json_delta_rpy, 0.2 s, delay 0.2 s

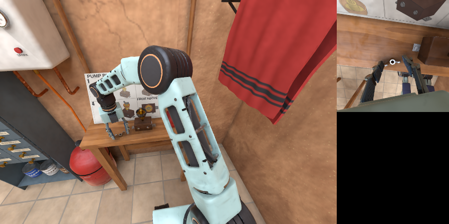R 468 334 25, -1 0 -100, 39 -92 0, 66. Base. Camera 4 124 558, 75 -10 -66, -13 -99 0

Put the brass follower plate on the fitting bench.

{"arm": {"position": {"x": -0.3, "y": -2.3, "z": 25.8}, "rotation": {"roll": 0.0, "pitch": 0.1, "yaw": -0.5}}}
